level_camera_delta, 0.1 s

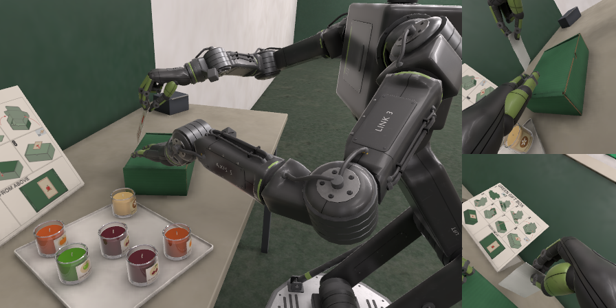R -217 269 887, -52 85 -11, -83 -53 -20, 0, tips 15 42 124, 23 52 124, 6 53 126, -10 43 56, -22 42 51. L -143 399 716, -16 96 22, 58 28 -77, 30, tips 55 -104 75, 27 -144 97, 4 -154 102, -17 -141 102, -40 -122 85. Base. Camera 1257, 1 42 91, 100 -2 0

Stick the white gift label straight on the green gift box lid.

R498501501500500500500t501509496i499494497m499495497r500500500l500500500 L499501501500500500499t500500500i500500500m500501501r500497496l500500500 B494550454
